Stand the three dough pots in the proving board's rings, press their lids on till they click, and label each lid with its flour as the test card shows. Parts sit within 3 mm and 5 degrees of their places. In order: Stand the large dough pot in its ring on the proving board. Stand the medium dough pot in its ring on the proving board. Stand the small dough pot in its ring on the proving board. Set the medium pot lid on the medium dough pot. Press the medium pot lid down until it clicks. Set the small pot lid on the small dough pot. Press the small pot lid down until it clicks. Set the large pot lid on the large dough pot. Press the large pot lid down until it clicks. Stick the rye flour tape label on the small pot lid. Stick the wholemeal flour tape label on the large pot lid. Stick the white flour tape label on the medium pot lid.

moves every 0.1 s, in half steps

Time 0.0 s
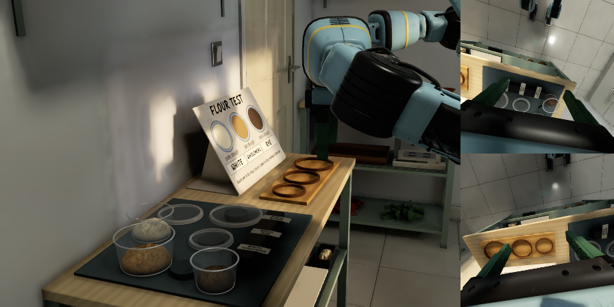C516 R579578600499600501467500406110e655521610 L546572499500600500467500406110e548531422

hold
R500506500 L500506500e493520503
R500522500e497512497 L500522500e482556508
R498540500e497524497 L498540502e477586513
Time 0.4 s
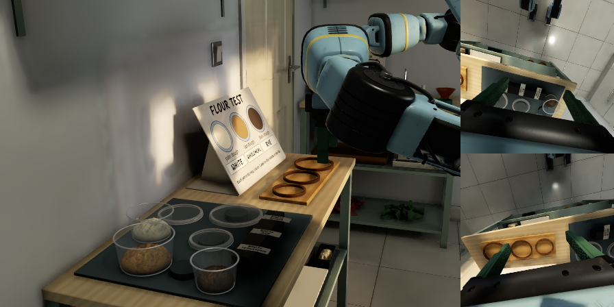C516 R579581600499600501467500406110e655522610 L546576499500600500467500406110e546536423

R498548500500500498500e496534499 L498550502e476596515
R500550500e498540502 L500550500e481590512
R500548500e500540502 L500546500e485580511
R500544500e502540502 L500544500e487572512
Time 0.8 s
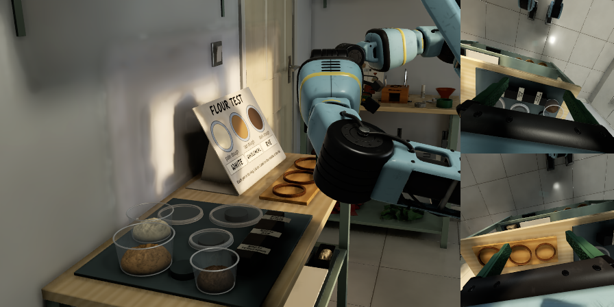C516 R579592600500600501467501406110e654530610 L546587499501600500467501406110e542556426

R500540500e502538502 L500540500e489568512
R500532500500500502500e504534501 L500534500e491562512
R502520500e504528499 L502522500e493552515
Re505512497 L502506500e495532511
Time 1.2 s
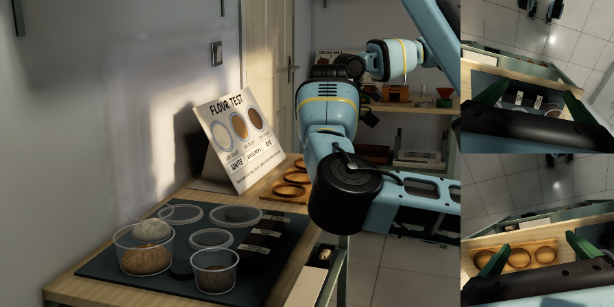C516 R579598600499600501467500406110e655537610 L546593499501600500467500406110e540569428

hold
hold
hold
hold
hold
